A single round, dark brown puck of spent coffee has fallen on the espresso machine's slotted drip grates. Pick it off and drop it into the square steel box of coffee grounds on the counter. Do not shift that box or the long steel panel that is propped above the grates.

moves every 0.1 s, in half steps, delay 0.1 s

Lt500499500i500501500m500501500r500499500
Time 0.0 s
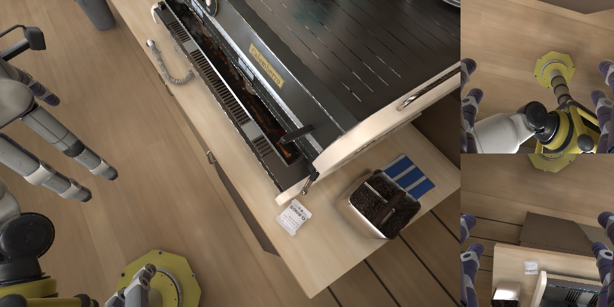C569 R470621209500600500431500573202t529383735i529616735m471616735r471384735e462555093 L413600296500600500569500428202t529617735i529383735m471383735r471617735e306560323

R498500497 L496502511499500496500t500488500i500512500m500512500r500488500e493524523
R495498494 L489508526499498486500e476554548
R490498490 L482514546497498477500t500489500i500511500m500511500r500489500e455582559
R482498483 L477518555499500473500t500494500i500511500m500511500r500489500e443600561
R482498476 L478520557503500470500t500495500i500511500m500511500r500489500e442612559
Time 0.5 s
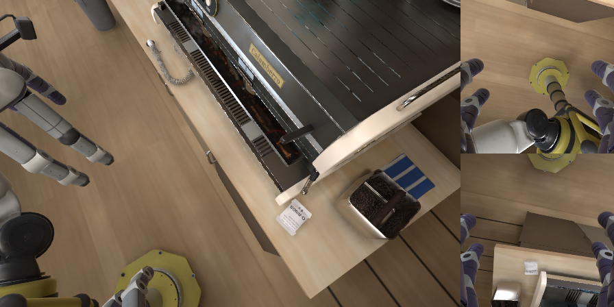C569 R469620207500600500431500572202t529383735i529616735m471616735r471384735e462555091 L411602302511599499569491428181t529604735i529397735m471397735r471603735e302569331

R481498475 L482524556505502471500t500495500i500511500m500511500r500489500e450610553
R481498475 L484524555509502473500t500493500i500511500m500511500r500489500e458606547
R479498473 L488526554513502475500t500492500i500511500m500511500r500489500e470602543
R478496471 L491526554517502477500t500492500i500511500m500511500r500489500e465588524
R477496470 L494528555519502478500t500492500i500511500m500511500r500489500e449572499
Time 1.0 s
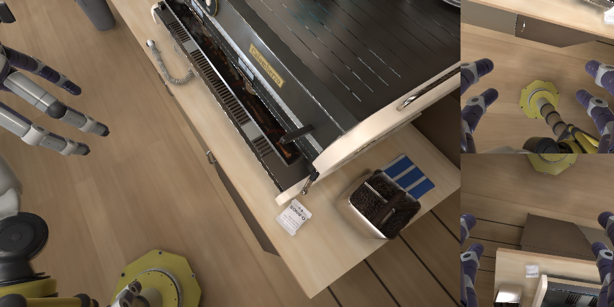C569 R464620201501600501431500572202t529383735i529616735m471616735r471384735e461553084 L408608315535594502564478427156t529594735i529413735m471413735r471587735e290599345

R474496469500498500500 L495528559523500480500t500492500i500511500m500511500r500489500e423550465
R474498469 L498530564527500479500t500491500i500511500m500511500r500488500e423548458
R477498467 L504534572531498479500t500491500i500511500m500511500r500488500e439568476
R478498471 L513536583533496477500t500490500i500512500m500512500r500488500e458586494
R481498479 L523538593533492475500t500490500i500512500m500512500r500488500e464592495
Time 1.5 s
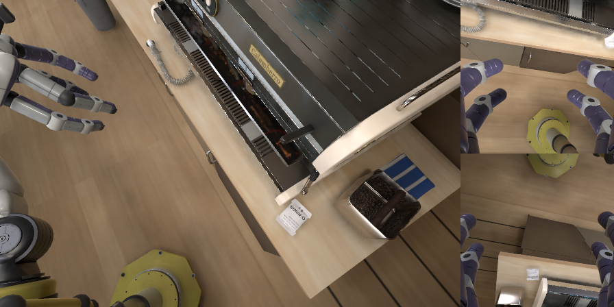C569 R458619192502600502431500572202t529383735i529616735m471616735r471384735e459551075 L410616334555581519558480421123t529579735i529431735m471431735r471569735e275618343

R487498482 L535538592531492474500t500490500i500512500m500512500r500488500
R492498489 L544538587529492475500t500491500i500505500m500505500r500495500
L554542587525492473500t500489500i500505500m500505500r500495500
R500500500 L560542582522494473500t500488500i500504500m500504500r500497500
L566544578521496471500t500489500
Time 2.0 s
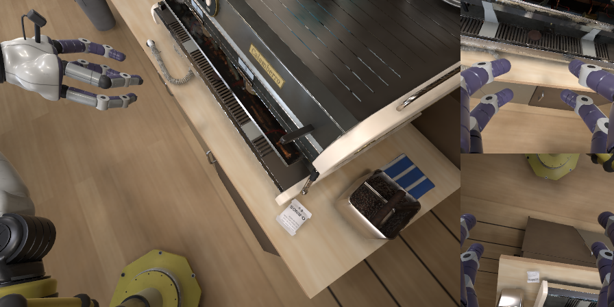C569 R455619189501600501431500572202t529383735i529616735m471616735r471384735e458550071 L420624356568563537557485420097t529565735i529442735m471442735r471557735e269641343

L569548571520500470500t500496499i500510499m500510499r500490499
L571554564520502470500t500497500i500501500m500501500r500499500
L573560560521504471500t500498500
L576564550525508473500e496564491
L575564539526510478500i500498500e504562499
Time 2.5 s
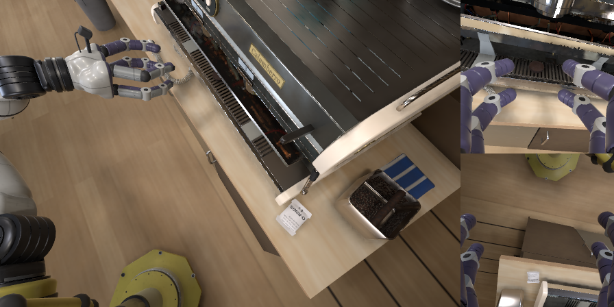C569 R455619189501600501430500572202t529383735i529616735m471616735r471384735e458550072 L440636375581539544553484416081t529555735i529448735m471448735r471552735e267656341

L575562529527510482500e518554511
L565552519524508489500e526540518
L551538511522506496500
R502502499501500502500 L532522506516502498500
R500500500 L512510503
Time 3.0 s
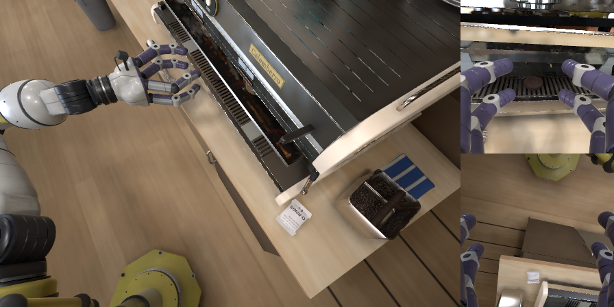C569 R455619189501600501430500572202t529383735i529616735m471616735r471384735e458550072 L459649382589519543544497410082t529554735i529446735m471447735r471554735e271667344

L502506503501500502500
hold
L498502501
L509506506
L526516518
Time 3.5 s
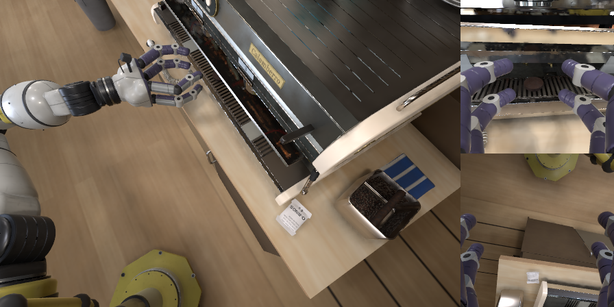C569 R455619189500600501430499572202t529383735i529616735m471616735r471384735e459551071 L461650382589517543543500410082t529554735i529446735m471447735r471554735e273668345

L543526527
L550530530
L551528531
L551528534
L550530533e546508531
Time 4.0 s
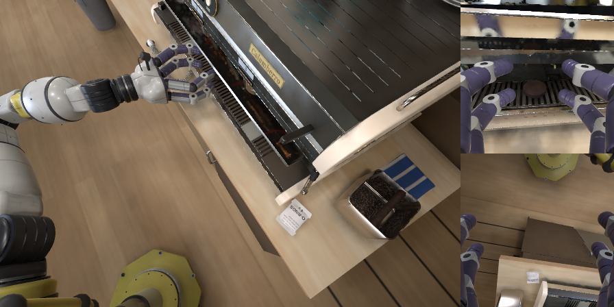C569 R455619189501600501430499572202t529383735i529616735m471616735r471384735e458551072 L471656389589517543543500410082t529554735i529446735m471447735r471554735e281668352

L547530529
L538526524
L528524517
L518520511
hold
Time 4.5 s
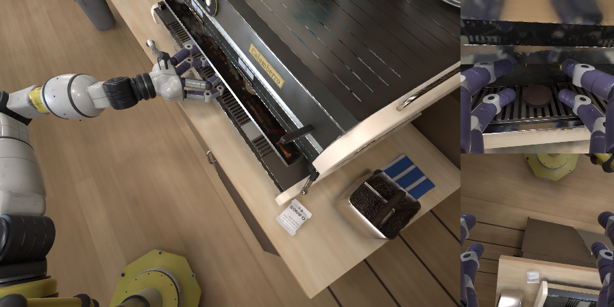C569 R455619189501600501430499572202t529383735i529616735m471616735r471384735e458551072 L482663396589517543543500410082t529554735i529446735m471447735r471554735e291669358

L501504502498498501500
hold
Lt500489500i500511500m500511500r500489500
Lt500488500i500512500m500512500r500488500
Lt500487500i500512500m500513500r500488500
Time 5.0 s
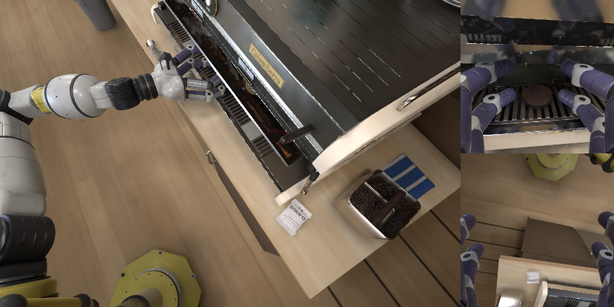C569 R455619189500600501430499572202t529383735i529616735m471616735r471384735e459551071 L483663396588518543544500410078t529552735i529448735m471447735r471553735e292669359

Lt500489500i500513500m500513500r500487500
Lt500497499i500504499m500505499r500495499
Lt500493498i500510497m500511497r500489497
Lt500491497i500513496m500516495r500484495
Lt500489497i500514496m500518495r500482495
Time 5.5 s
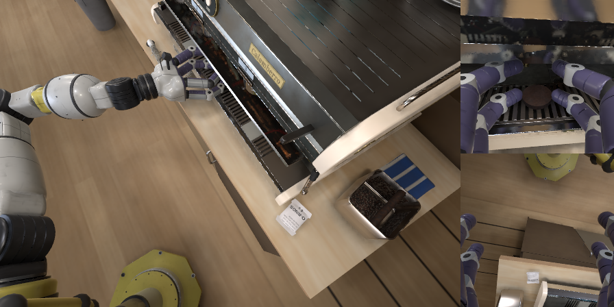C569 R455619189500600501430499572202t529383735i529616735m471616735r471384735e458551071 L483663396588518543544500410047t529537734i529464734m471460735r471540735e292669359

hold
R500500500
Lt500500501i500501500r500484496
Lt500501501m500516496
L493498498i500499500m500515496r500485496
L486486491t500502500i500497501m500513497r500487497
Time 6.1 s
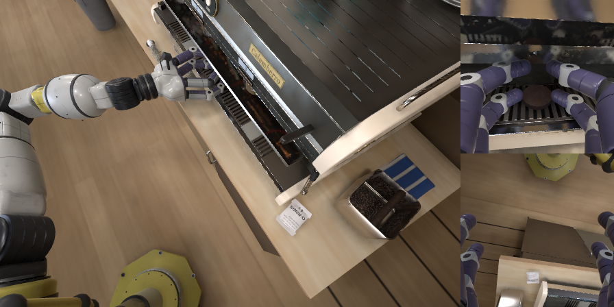C569 R455619189500600501430499572202t529383735i529616735m471616735r471384735e459551071 L483663396588518543544500410024t529526732i529477730m471461734r471539734e292669359

L470474483t500503500i500496501m500512497r500488497
L454468472i500496501m500511497r500489497
L446474468t500501500i500499501m500513497r500487497e453504468
L453482471t500498500i500503500m500516496r500484496
L468488481t500497499i500504499
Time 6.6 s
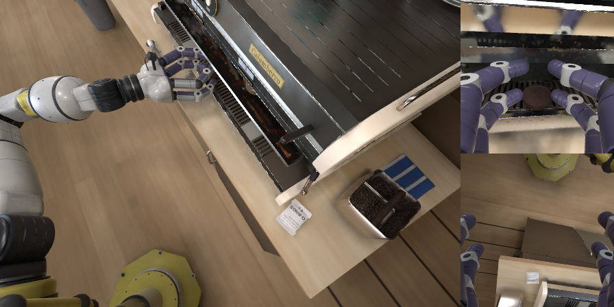C569 R455619189500600501430499572202t529383735i529616735m471616735r471384735e459551071 L473657390588518544544500410031t529529732i529473731m471461734r471539734e285669354

L486496491m500517496r500483496
Lm500516496r500484496
Li500499500m500515496r500485496
Lt500501500i500499500
hold
L504498489498500501500
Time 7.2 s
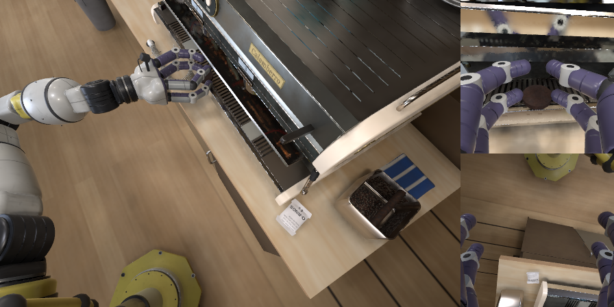C569 R455619189500600501431499572202t529383735i529616735m471616735r471384735e459550071 L470657389588518543544500410025t529527731i529477730m471461734r471539734e281669352

L514496469494500505500t500499500i500501500m500516496r500484496
L526494442487500510500
L536492418484500515500e561472547
L541494401480504517500e577470552
L543494397479506516500e584472552
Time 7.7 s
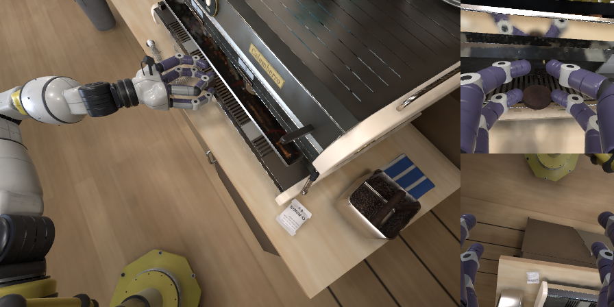C569 R455619189500600501431499572202t529383735i529616735m471616735r471384735e459550071 L474656378587526541544495410024t529526731i529477730m471461734r471539734e288665357

L543494395479508516500t500501500i500499500m500515496r500485496e586470550
L543494395481510515500m500514496r500486496e588470546
L544494396481512512500i500498500e593472540
L546490392481512512500i500499500m500515496r500485496e596474540
Re500500500 L546490395483512510500t500499500i500501500m500516496r500484496e599474535
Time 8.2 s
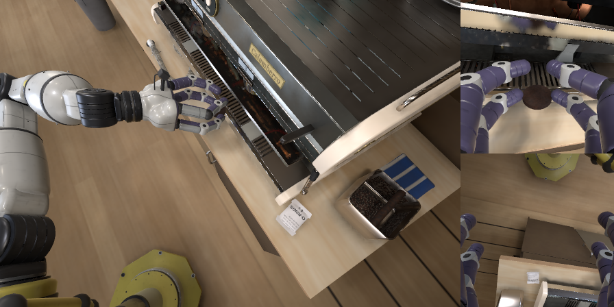C569 R455619189500600501430500572202t529383735i529616735m471616735r471384735e458551072 L485655351586543529539484409026t529527731i529476730m471461734r471539734e310658369

L547492394486510508500i500502500
L546502392486508508500r500483496
L550494394488506504500r500484496
L547498394489504506500i500499500
L549502395491502504500t500501500m500515496r500485496
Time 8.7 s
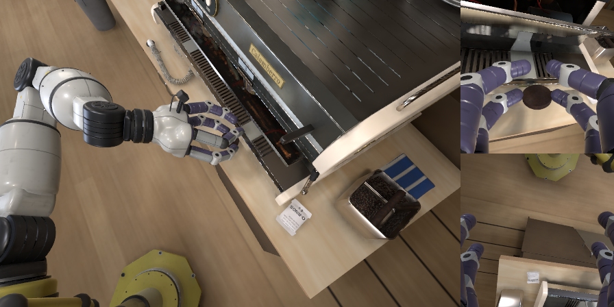C569 R455619189501600501430500572202t529383735i529616735m471616735r471384735e458551072 L495654326584551518534476409024t529526731i529477730m471461734r471539734e337650376

L553502395490500503500t500502501i500498501m500514497r500486497
L554502396490498500500i500498501m500513497e636462494
L554502399492498499500i500499500m500514496r500486496e636460484
L554502399493496498500e639462478
L557506396492496499500e644468468
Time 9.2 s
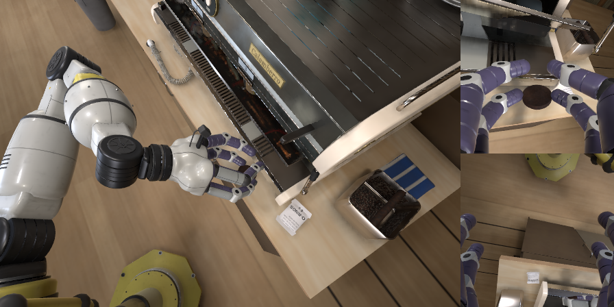C569 R455619189501600501430500572202t529383735i529616735m471616735r471384735e458550072 L509654297583554514536468412027t529528732i529475731m471461734r471539735e372641376

L559506402492494499500i500499501m500513497r500487497e641474461
L562506403490494500500e640472449
L563508404491494502500e635472440
L567508404494492502500e638474430
L568508408495490504500e632480425
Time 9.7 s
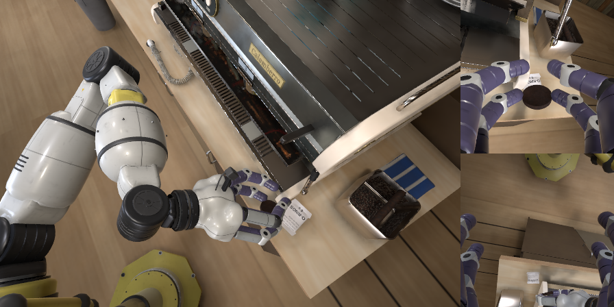C569 R455619189501600501430500572202t529383735i529616735m471616735r471384735e458550072 L525656271582555515541461418029t529528732i529474732m471461734r471539735e410633365

L573508414497490502500t500501500e625478413
L582508420501486504500i500499500m500512497r500488497e622472403
L589504432506484505500
L600494449512480506500t500499500i500500499m500513496r500487496
L605484476518476507500t500498500i500502499m500515496r500485496
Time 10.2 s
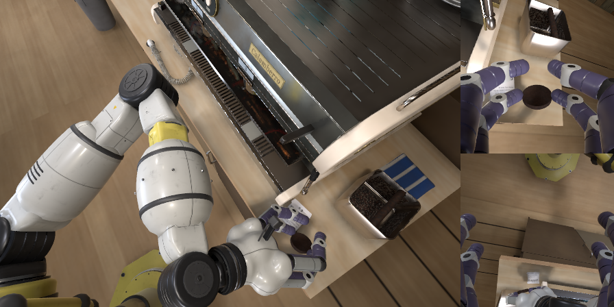C569 R455619189500600501430500572202t529383735i529616735m471616735r471384735e458550072 L545658250576560525553463424030t529529732i529474732m471461734r471539735e443626340

L608478501522474506500i500503499m500516496r500484496e575460390
L604478524524472505500e549436400
L601478544524470502500i500501500m500514496r500486496e533420402
L594482554523470500500t500502500i500498501m500513497r500487497e527430407
L588490559521472501500t500507502i500490504m500506500r500494500e530466414
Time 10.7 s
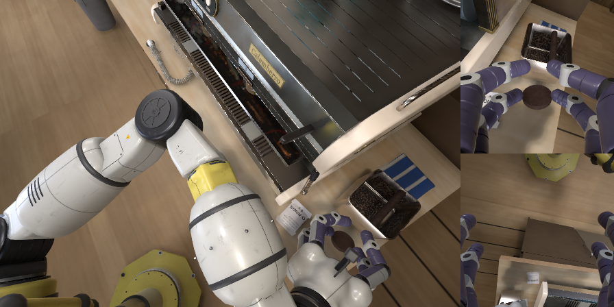C569 R455619189500600501430500572202t529383735i529616735m471616735r471384735e458550072 L572654253561558554574482435026t529527732i529476731m471461734r471539734e462612310

L585498566520472500500m500507500r500493500
L587510572520470500500t500504502m500508500r500492500
L586520570522472499500m500509499r500490499
L577524565523476500500m500510498r500489498
L562522556522482499500m500511497r500488497
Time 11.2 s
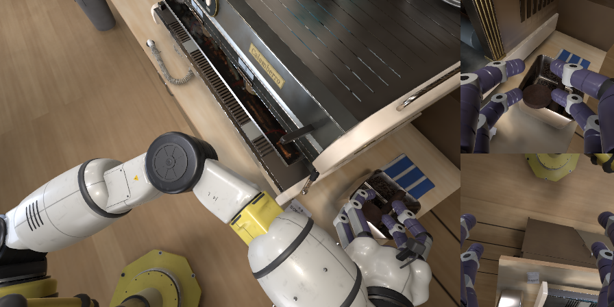C569 R455619189500600501430500572202t529383735i529616735m471616735r471384735e458550072 L593655270539550578591495458041t529534734i529467735m471461736r471539736e473612284

L547516545518490497500m500512497r500488497
L527512529512496496500m500513497r500487496
L513506518508502497500m500514496r500486496
Lm500515496r500485496
Lm500516496r500484495
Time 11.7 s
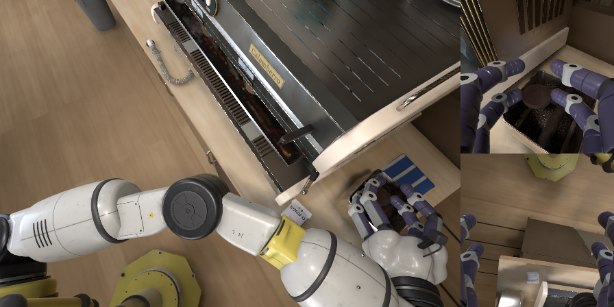C569 R455619189500600501430499572202t529383735i529616735m471616735r471384735e458551072 L603658279528541587595500469041t529534734i529467735m471461736r471539736e479620268

Lm500517495r500483495
L500500503m500518495r500482495
Lm500519494r500482494
L501500502m500520494r500481494
Lm500521494r500480494
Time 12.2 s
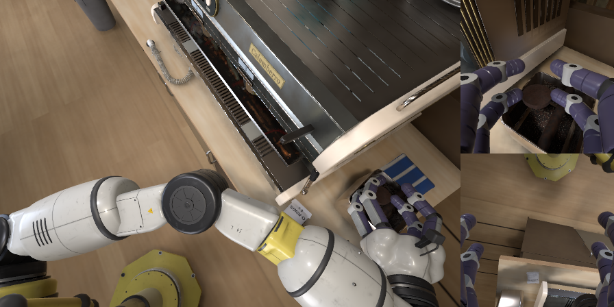C569 R455619189500600501431499572202t529383735i529616735m471616735r471384735e458551071 L603658280530540587595500467041t529534734i529467735m471461736r471538736e478619270

L501502502m500521494r500479494
Lm500522493r500478493
Lm500523493r500477493
Lm500524492
Lt500506500i500494500m500519493r500481493
Lt500515500i500485500m500508494r500492494
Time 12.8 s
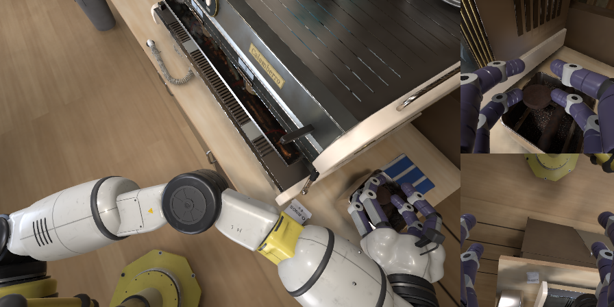C569 R455619189500600501430499572202t529383735i529616735m471616735r471384735e458551071 L603658280530540587595500468042t529534734i529467735m471462735r471539736e478620270

Lm500506494r500493494
Li500490500m500504495r500495495
Lm500503498r500497497
Lm500501499r500499499
L499498498t500504500i500496500m500496501r500504500
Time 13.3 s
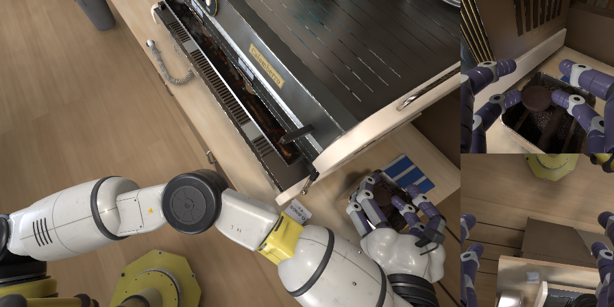C569 R455619189500600501430499572202t529383735i529616735m471616735r471384735e458551071 L603658280530540587595500468071t529548734i529452735m471460731r471540731e478620270

L495482486t500512500i500488500m500485502r500515502
L491464472m500482502r500518502
L484444452m500484502r500516503
L480438440
L476438433m500496501
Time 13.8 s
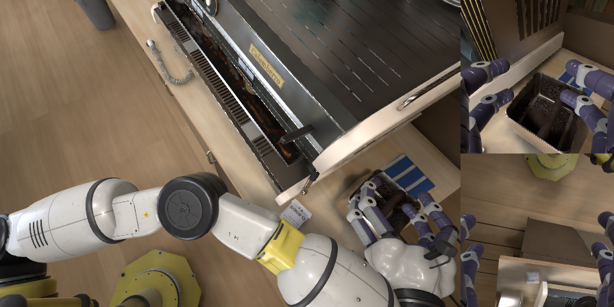C569 R455619189500600501430499572202t529383735i529616735m471616735r471384735e458551071 L601652275530540587594500467094t529560734i529441735m471444733r471557733e478616267

L476446433
L482456443e494470452
L487470460e493470458
L493484480e495480474
Le498490487
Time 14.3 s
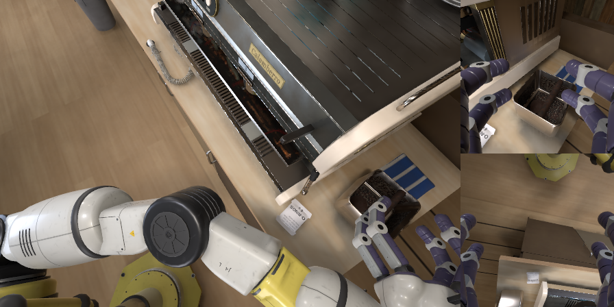C569 R455619189500600501430499572202t529383735i529616735m471616735r471384735e458551072 L596639260530540587594500467095t529560734i529440735m471440734r471560734e476608257

hold
hold
hold
hold
L502498499
L500498497
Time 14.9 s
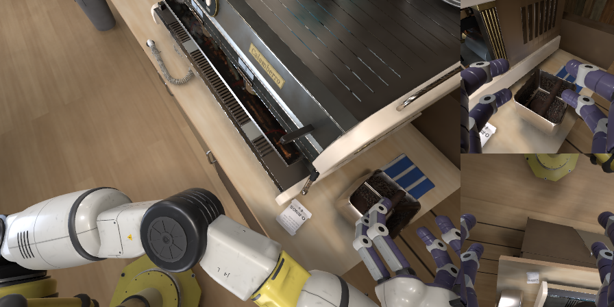C569 R455619189500600501430499572202t529383735i529616735m471616735r471384735e458551071 L596638259530540587595500468095t529560734i529440735m471440734r471560734e476606255

hold
hold
hold
hold
hold
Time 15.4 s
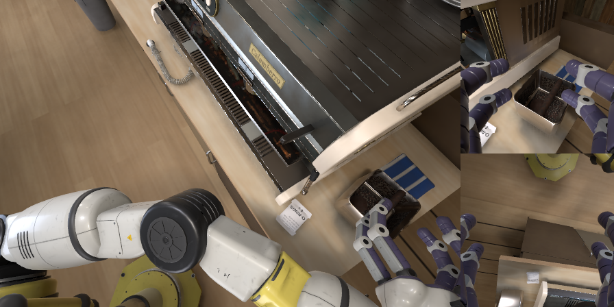C569 R455619189500600501430499572202t529383735i529616735m471616735r471384735e458551071 L596638258530540587595500468095t529560734i529440735m471440734r471560734e476606255

hold
hold
hold
hold
hold
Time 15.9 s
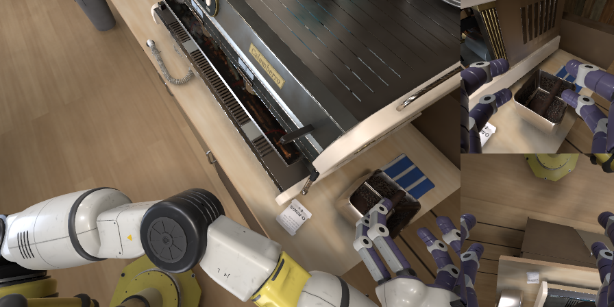C569 R455619189500600501430499572202t529383735i529616735m471616735r471384735e458551071 L596638258530540587595500468095t529560734i529440735m471440734r471560734e476606255

done
